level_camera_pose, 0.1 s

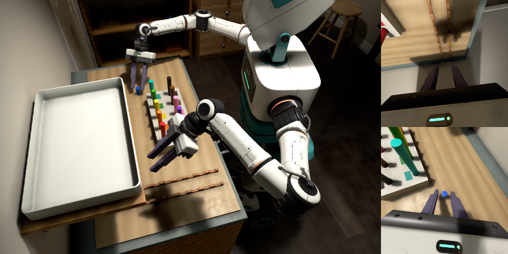R -249 875 973, -15 82 -55, -97 0 26, 39. L -113 727 458, -66 73 -18, 26 0 -96, 39. Base. Camera 929, 0 77 64, 100 0 0
R438719493485582445403500526039 L472682364434573482526500404039 B500500500

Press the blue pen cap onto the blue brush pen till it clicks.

R438722492485582445403500526039
